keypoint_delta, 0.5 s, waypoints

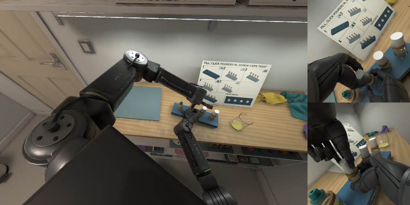R 247 572 375, 2 46 89, 100 0 -2, 29, tips 13 17 105, 21 58 105, 5 58 105, -8 36 47, -18 35 42. L 246 519 382, 0 100 -1, -48 -1 -88, 22, tips 13 -20 105, 20 -54 106, 5 -55 105, -8 -34 55, -17 -33 50. Base. Head 36 52. Camera 1479, 0 79 61, 100 0 0

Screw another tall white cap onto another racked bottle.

R500500500513500500484499501t503530490i497486496m500485494r500500500l500500500 L499501499495499534503499468t502474491i498513496m500511496r500500496l501500497 B500499500
